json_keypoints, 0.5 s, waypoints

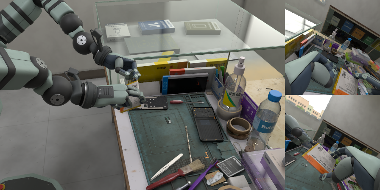R 529 -124 169, 51 29 -81, 86 -25 45, 57, tips 12 5 104, 20 74 105, 5 74 105, -9 36 47. L 559 -48 190, 22 -92 -31, -92 -31 24, 0, tips 18 -37 67, 15 -40 105, 5 -37 62, -8 -34 56. Camera 446 -674 620, 17 78 -61, 98 -21 0
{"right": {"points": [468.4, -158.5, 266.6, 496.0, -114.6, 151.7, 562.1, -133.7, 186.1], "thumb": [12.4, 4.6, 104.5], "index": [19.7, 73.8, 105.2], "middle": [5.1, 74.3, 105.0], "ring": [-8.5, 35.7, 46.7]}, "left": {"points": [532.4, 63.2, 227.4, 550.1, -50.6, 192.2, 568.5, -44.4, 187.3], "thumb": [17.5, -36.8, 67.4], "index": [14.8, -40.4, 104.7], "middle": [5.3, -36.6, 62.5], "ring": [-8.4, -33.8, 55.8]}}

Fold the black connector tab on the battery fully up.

{"right": {"points": [467.9, -159.4, 267.6, 501.7, -117.2, 156.0, 555.4, -132.7, 183.9], "thumb": [15.2, 39.0, 98.4], "index": [19.1, 55.3, 104.1], "middle": [5.3, 58.2, 102.8], "ring": [-8.5, 34.8, 47.4]}, "left": {"points": [526.0, 60.5, 239.4, 543.5, -53.1, 203.6, 561.9, -47.0, 198.8], "thumb": [17.5, -36.9, 67.2], "index": [14.1, -40.6, 104.6], "middle": [4.8, -36.4, 62.0], "ring": [-8.3, -33.7, 56.0]}}
